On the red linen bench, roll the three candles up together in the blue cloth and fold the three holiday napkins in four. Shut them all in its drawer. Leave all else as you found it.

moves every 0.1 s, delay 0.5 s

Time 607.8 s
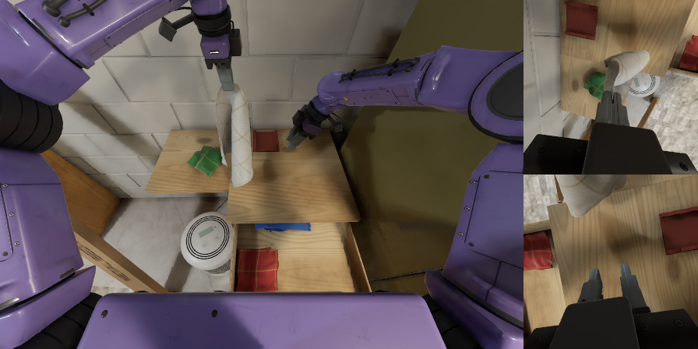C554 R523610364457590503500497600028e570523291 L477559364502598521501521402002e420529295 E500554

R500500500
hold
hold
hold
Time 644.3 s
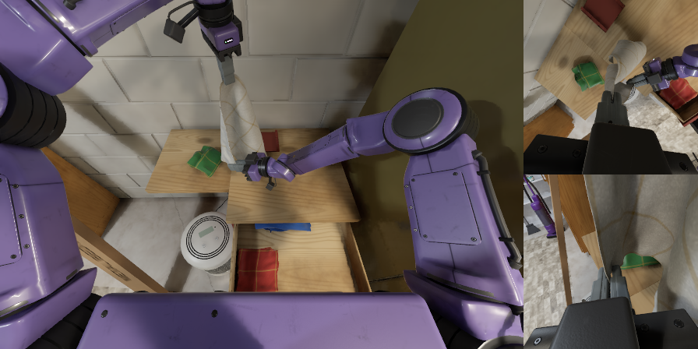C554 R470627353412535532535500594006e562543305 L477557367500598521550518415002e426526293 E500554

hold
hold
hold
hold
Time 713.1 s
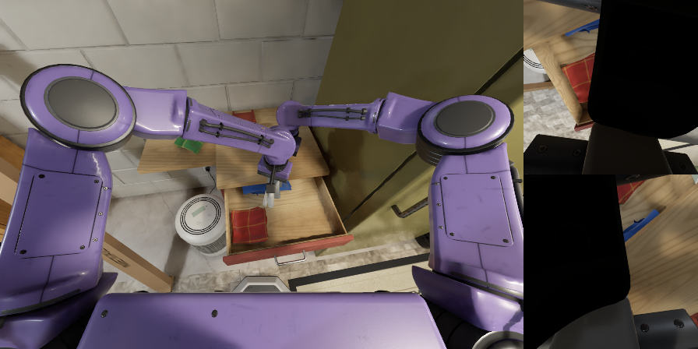C554 R520632360496600500409497541003e579546304 L509632335500600507591503459003e445536301 E500554

R510506501501517500500e498498500 L499506513501517500500
R509507500500517500500e497499500 L499507514501517500500
R509508500500518500500 L499508514501518500500
R508509500500518500500 L499509515502518500500
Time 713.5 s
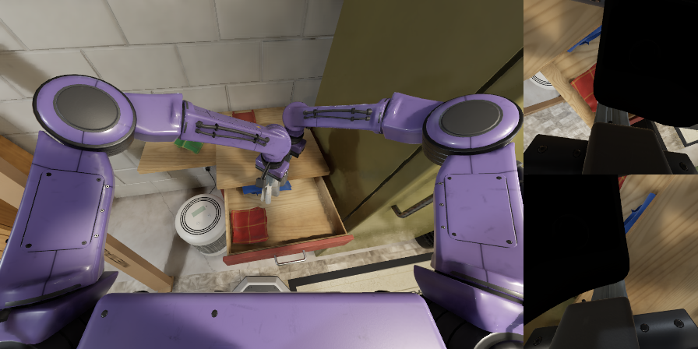C554 R523633361495600501419495558003e580545303 L507633339500600508581504442003e443538302 E500554

R509509500500518500500 L499509515502519499500e484516506
R508509500501518501500 L499509515501519499500e484517506
R508510499501518501500 L499510515501518499500e485518506
R507511499501518500500 L500511515501517499500
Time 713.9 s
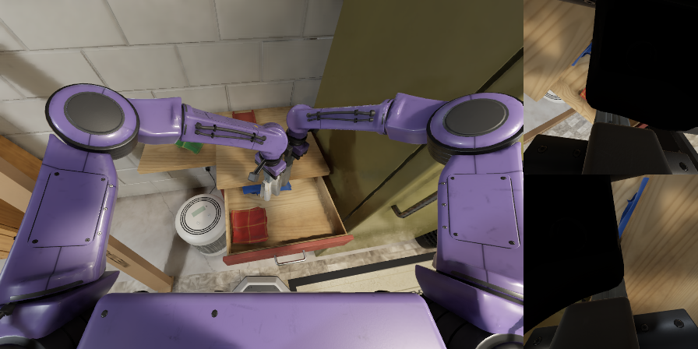C554 R526635362495600503432494573003e581545303 L506635343502600509568505427003e441542304 E500554

R507512500500517500500 L500512515501516499500
R506513500500515500500 L500512514501515499500
R506513500500514500500 L499513512501514500500
R505514500500512500500 L500514510501512500500
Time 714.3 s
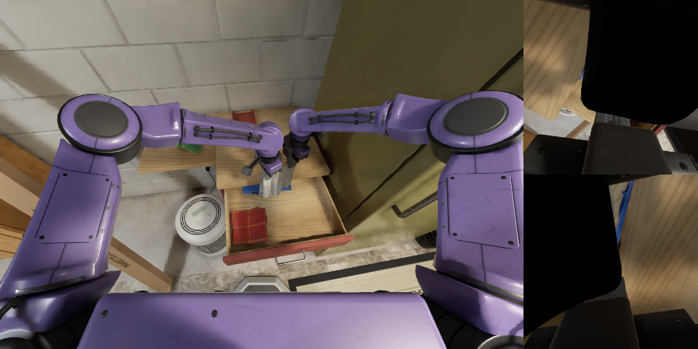C554 R529638362496600504449494586003e581544303 L506638348504599510550506414003e439548307 E500554

R504515500500510500500 L501515509501510500500
R503518500500508500500 L501518508501508500500
R502521500500507500500 L501521507500507500500
R501522500500506501500 L500522505500506500500
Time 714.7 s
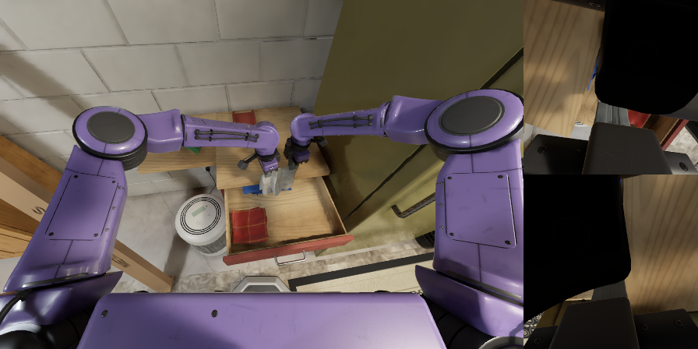C554 R531641362496600506467493594003e580543303 L505642353507599509533506406003e437554308 E500554

R501521500 L500521504500504500500e494516502
R501515500501502500500 L501514502
L501508501
hold
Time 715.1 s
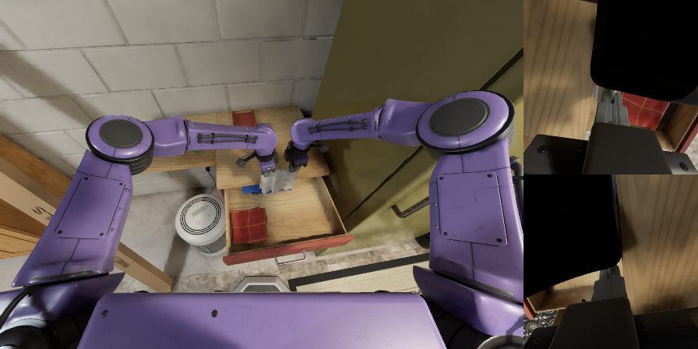C554 R532646362497600506480493598003e578544304 L505646356509599509521507402003e438559310 E500554

hold
hold
hold
hold
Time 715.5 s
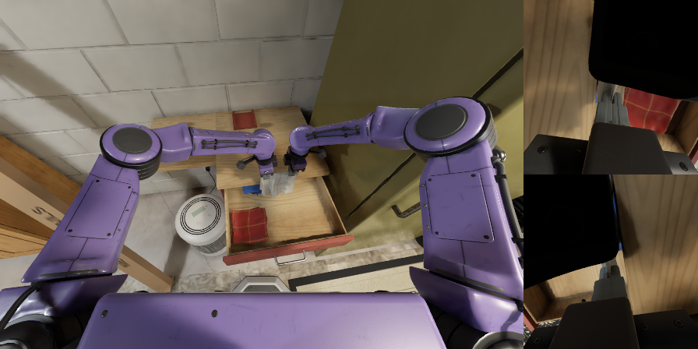C554 R532653362497600506485493599003e576547305 L505653358509599508515507401003e438564310 E500554

hold
R502501500 L502501501
L502501501500501500500
hold
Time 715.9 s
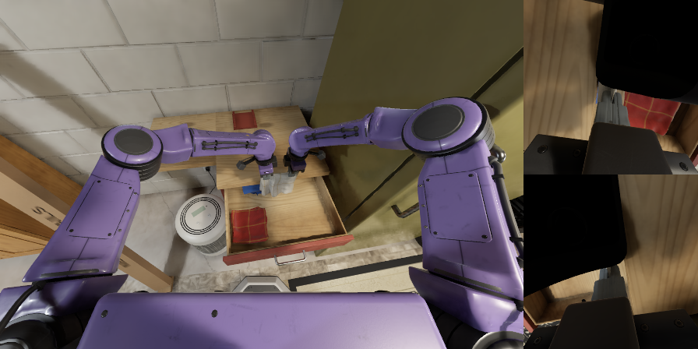C554 R532653362498600507485493599003e575547305 L505653358509599509515507401003e438564310 E500554

R502502500
hold
hold
hold
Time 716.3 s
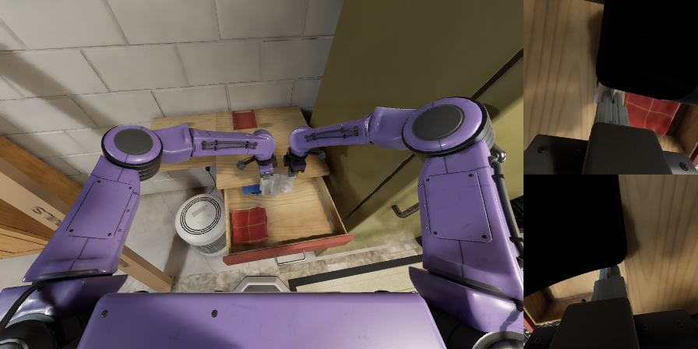C554 R532653362498600507485493599003e576547305 L505653358509599509515507401003e438564310 E500554

hold
hold
hold
hold
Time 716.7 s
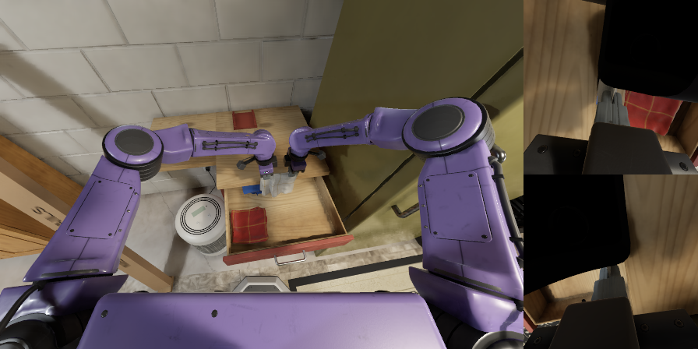C554 R532653362498600507485493599003e576548305 L505653358509599508514507401003e439565310 E500554

hold
R502506500 L501506500500500502500
R502511501 L501512500499499504500
R503516501500501499500 L501516500499499506500
R503516501 L501516501499499506500
R503512500 L500512501
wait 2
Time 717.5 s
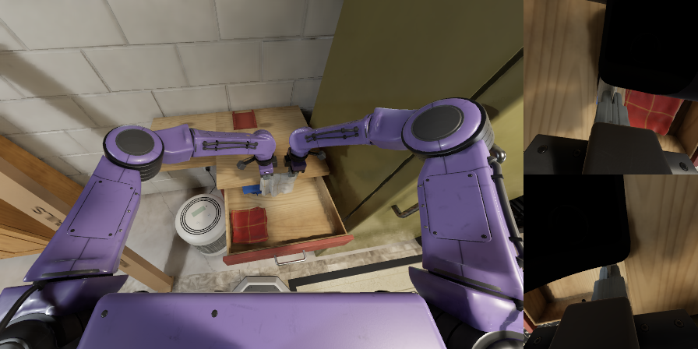C554 R532655362498600507485493599003e576548306 L505655358508599508515507401003e440565311 E500554

R501501500
hold
hold
hold
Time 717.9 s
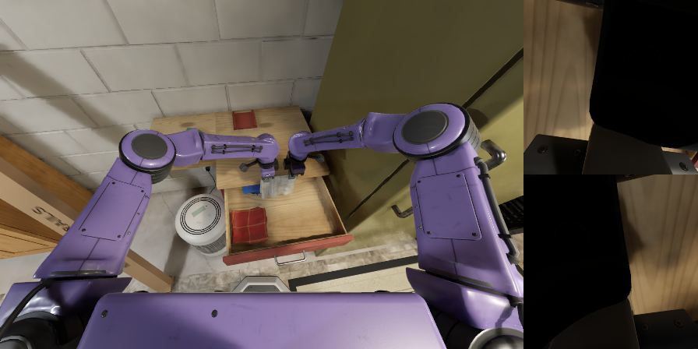C554 R532659362498600507486493599003e574551306 L504659358503600507515507401003e443567310 E500554

hold
hold
hold
hold
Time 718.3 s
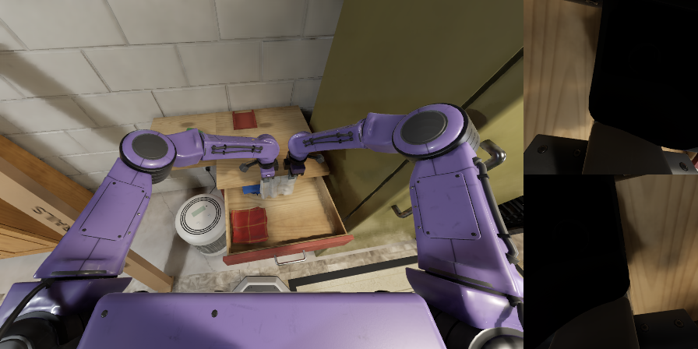C554 R532659362498600507486493599003e574551307 L504659358503600507515507401003e443567310 E500554

R502506500501500500500 L501506500501500501500
R502511500502500500500 L501511500502501501500
R502515499 L501515500503501501500
R502515498502500500500 L501515500
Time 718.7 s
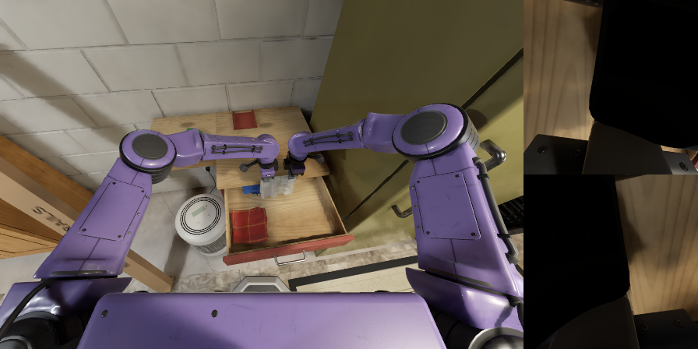C554 R532659362498600507486493599003e574551307 L504659358503600507515507401003e443567310 E500554

R502512494 L502512495
R503508488e496497500 L502508489
R504505481500500499500e498493498 L503505481e490496501
R505503476499500499500e499490497 L504503476499500500500
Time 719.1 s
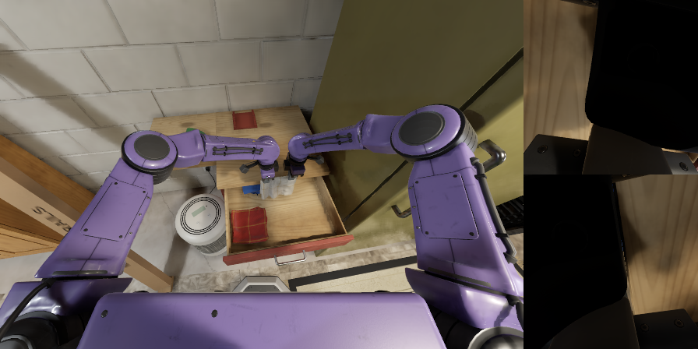C554 R533661362498600508486492599003e574551307 L505661358502600509515508401003e444568311 E500554

R505503474497500499500e498490497 L505503474497500500500
R505503474496500499500 L505503474496500500500
R506504475495500499500 L505504475495500500500
R506505475495500500500 L504505475496500500500
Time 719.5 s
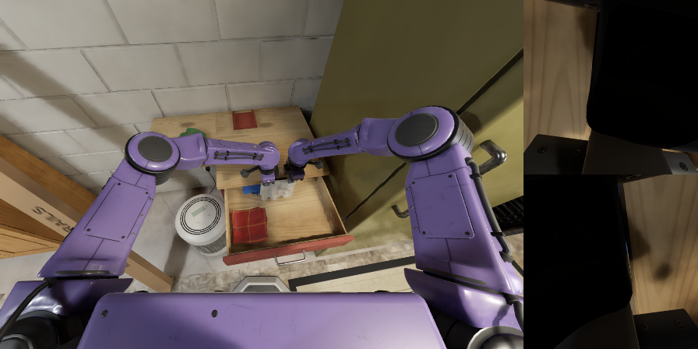C554 R533665359499600510485490598003e573551307 L505665355502599510514510402003e444568310 E500554

R505505475496500500500 L504506475496500500500
R505507474496500500500 L504507474496500500500
R505509474497500499500 L505508475496500500500e492501500
R506511474497500499500 L505510475497500500500
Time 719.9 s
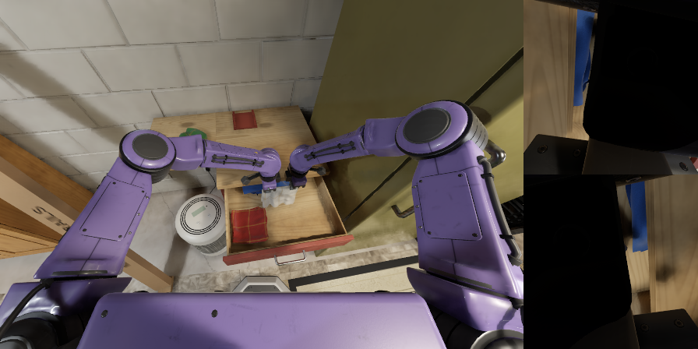C554 R534665351500600507485493599003e574549306 L506665347502600508514507401003e443567311 E500554

R505513474497500499500 L505513474497500500500
R505515474497500499500 L504516474497500500500
R506518474497500499500 L504519474497500500500
R505520476497500500500 L504521476497501499500
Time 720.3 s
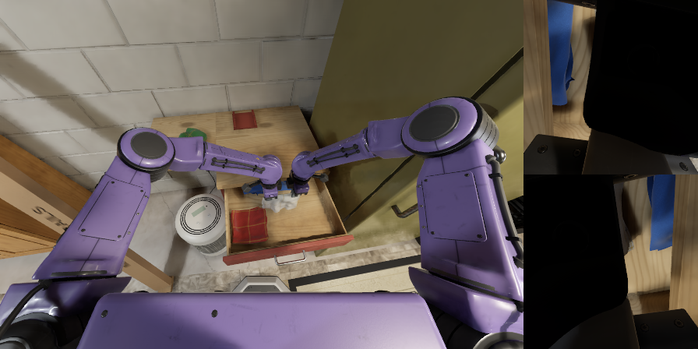C554 R535667343500600502485498599003e575547305 L507667339503600503515503401003e443566310 E500554

R505521478497500500500 L504522479497500500500
R505521481 L504521481498500500500
R504521482 L503521483e500511501
R504521484499500499500 L503521484499500500500
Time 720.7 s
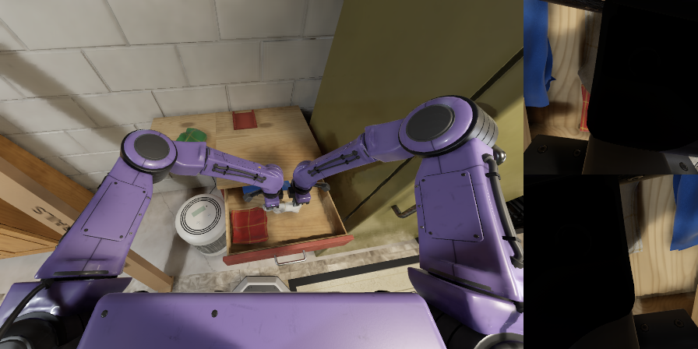C554 R537671334501600499485501599003e574546305 L509671330503600500515499401003e444567310 E500554

R504521485 L502521486
R503521487499500500500e488514505 L502521487499500500500
R503522488499500500500 L502522488499500500500
R503524488 L502524488
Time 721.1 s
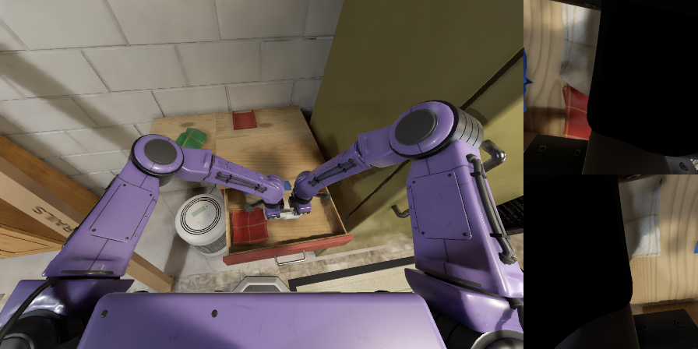C554 R538678327501600496485504599003e572549306 L510678323504600497515496401003e446570310 E500554

R504525488499500500500 L502525489499500500500
R503524489499500500500 L502525490
R503521491 L502522492499500500500e497516498
R502517494 L501518494e497514499
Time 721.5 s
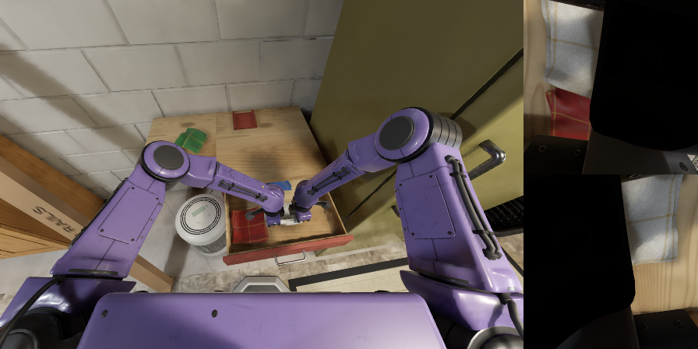C554 R539685322501600495485505599003e568552308 L511685318504600496515495401003e448575310 E500554

R502511496 L501511497e496508500
R502506498
hold
L500501500
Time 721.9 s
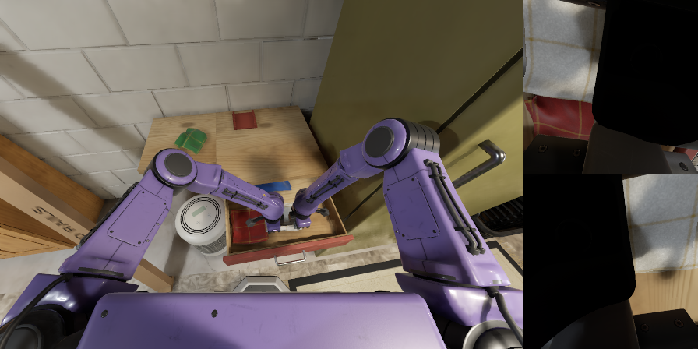C554 R539694318501600493485507599003e564560310 L511694313504600494515494401003e450581309 E500554

hold
hold
R501501499499500499510 L500501500499500500510
R501502499499501499521 L500501499499500500521
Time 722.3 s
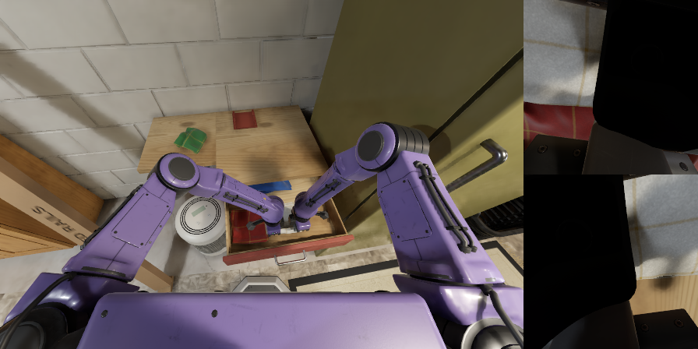C554 R539695317501600493485507599003e563561310 L511696313504600494515493401003e451583309 E500554

R501502498
R500501497500501500508 L502501497500501501529
R501500496500500500500 L502500496
R501499496500500500508 L502498495500500500508
R502497495 L501496496
R501494496 L501494497
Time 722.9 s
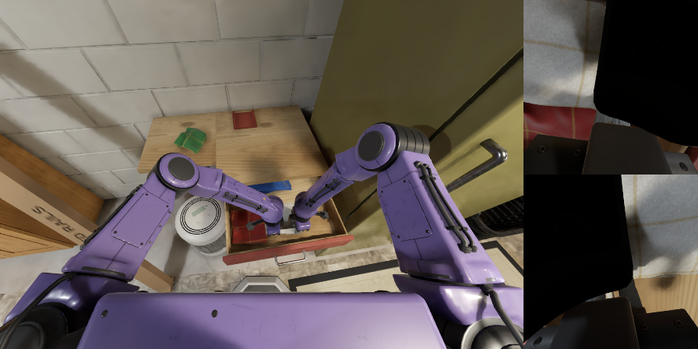C554 R540696316502600493486507599024e563561310 L511696312505600493515493401003e450583309 E500554

R501489498 L501489499
R501483500 L501484500
R501477501501500500500 L501477502501500501500
R500472503502500501497 L501472502502500501497e491475503
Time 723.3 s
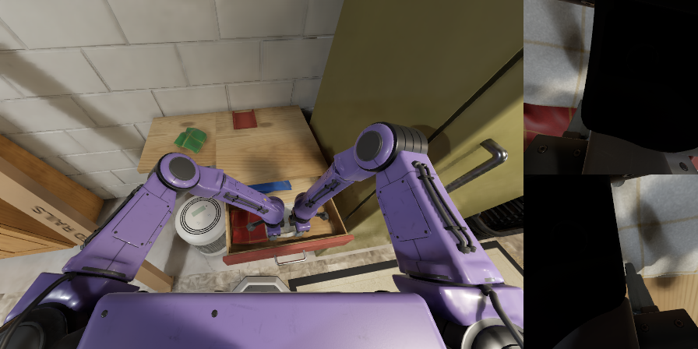C554 R540695315502600493486508599040e562560310 L511695311504600493514493401040e451582309 E500554

R501469504503500501500 L498469504503500501500e487473502
R501468506503500501500 L493468505503501500496
R503466508504500500500 L487466507504501500500
R503466510505500500496 L481466507506500500500
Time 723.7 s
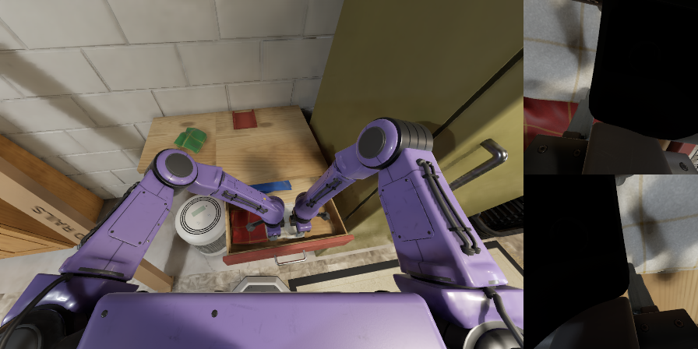C554 R540692314502600493486508599040e562557309 L511692310505600493515493401040e450579310 E500554

R504465511506500501500e504468484 L475465508507500500500e469462497
R504466512506500501497 L472465509507500499495
R504468511505500501500 L470467509507500499500
R503470511504500501500 L470469509508500500500
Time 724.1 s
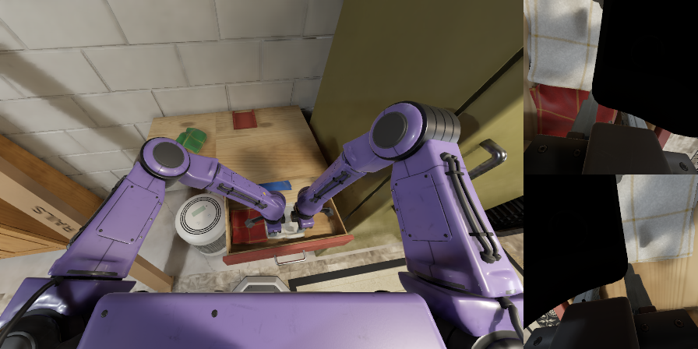C554 R539682316501600496486504599037e562547307 L510682311504600496515496401035e447571310 E500554

R501472510503500501500 L469472508509500501500
R499474509503500502500 L468474508509500502497e467471486
R497475508502499502500 L466476508509500502500
R495476508501500503500 L463476508510500502500
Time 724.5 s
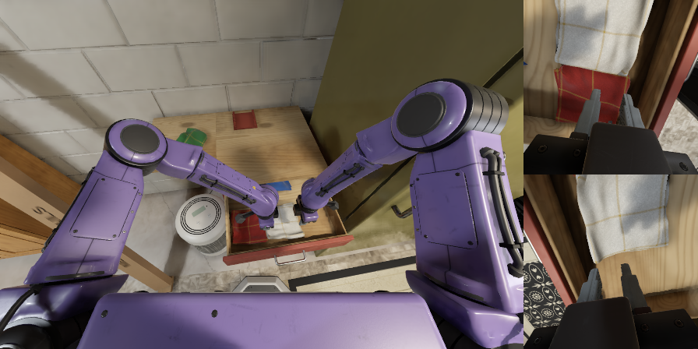C554 R540670319500600502486498599030e565537302 L502670314505600504514503401030e440559310 E500554

R494478509501500503500 L463478508510500502500
R494481508501500503500 L465480507510500502497
R495484506 L471484506508500502500e468487481
R496488504501499502500 L477488504507500502500
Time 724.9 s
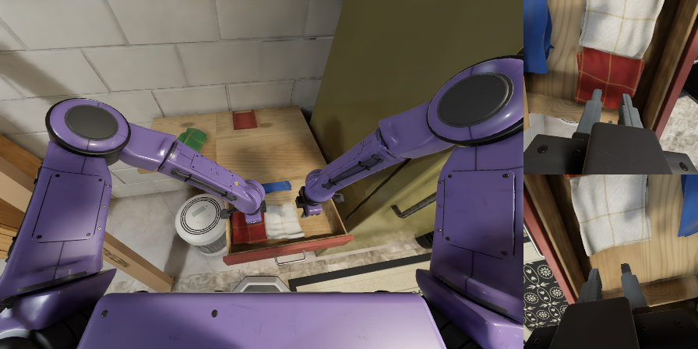C554 R541659323499600507486493599030e572528295 L490659317505599515514514402027e428546305 E500554

R498493503 L486493503
R500497502500500501500
R501500501
hold
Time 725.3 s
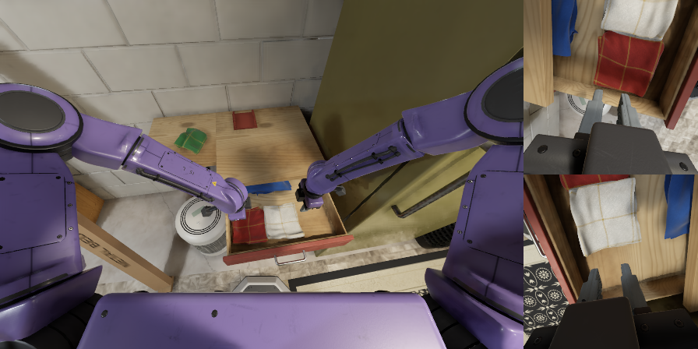C554 R539652325496600508486491599030e577526293 L479652320504597525514525404024e420539300 E500554

hold
hold
L501500500 B504500501
B514500506
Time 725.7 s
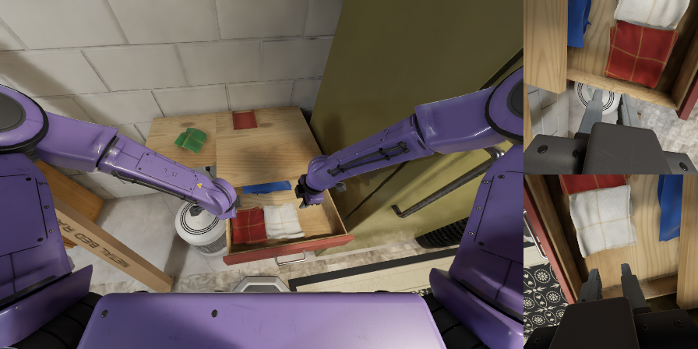C554 R537648327494599509486490598030e580525291 L473648321502595531513531406024e415536296 E500554

B529500514
L501503504 B543501524
R501505507 L501504507 B554502533
B560503535
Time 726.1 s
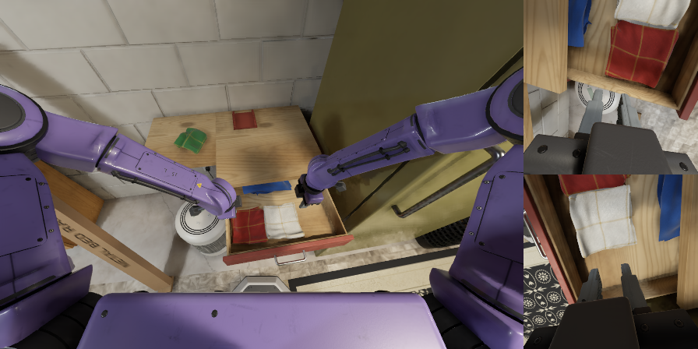C554 R537648327494599509486490599030e579525291 L473648321502595531513531406024e415536296 E500554

L493504503499499499500 B562503534
R494500505 L494502504 B559502529
L499500500 B552502525
B540502520
